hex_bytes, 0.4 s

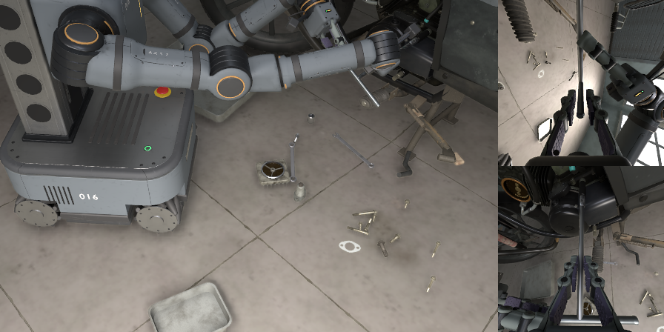R 336 773 1119, 22 65 73, 60 50 -63, 10. L 242 759 1106, 45 50 -74, 34 -86 -37, 18. Camera 1190, 1 72 70, 100 -1 0

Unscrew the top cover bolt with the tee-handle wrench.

800800801800800800FFD800800800800800800FFF
